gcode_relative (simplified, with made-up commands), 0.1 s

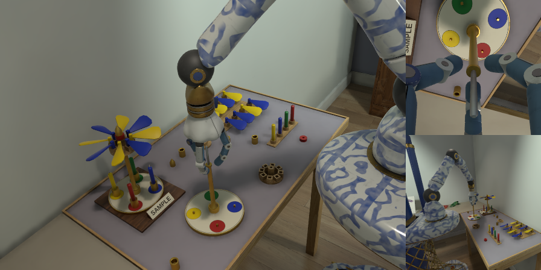R 402 277 178, 0 -1 -100, -100 1 0, 27, tips 0 -21 146, 19 11 146, -19 10 147. Base. Camera -123 721 761, 62 -52 -59, -69 -71 -10

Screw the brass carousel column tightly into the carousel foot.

G91 G1 X0.0 Y0.0 Z0.0 A-0.1 B0.1 C12.1 S25.0
M100 (thumb) 0.0 1.5 -0.1
M100 (index) -2.1 -1.0 0.0
M100 (middle) 1.6 -0.7 -0.1
